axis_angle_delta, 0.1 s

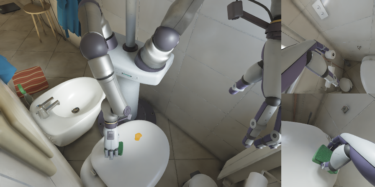R 421 183 530, 1 0 -100, 87 50 1, 48, tips 17 18 138, 25 82 138, 5 82 138, -14 78 134. L 380 518 1103, 0 0 -100, -90 -44 0, 106, tips 17 12 136, 28 -115 137, 5 -116 138, -18 -116 134. Camera 651 402 1380, -57 -26 -78, -48 87 6

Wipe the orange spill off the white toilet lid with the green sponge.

right position: -2.0 -0.1 -0.2; rotation: 0.00 -0.01 1.00 8.9; gripper: 3.3; thumb: -0.1 0.7 -0.1; index: 0.0 -0.3 0.0; middle: 0.0 -0.2 -0.1; ring: 0.0 -0.2 0.0
left position: 0.0 0.0 0.0
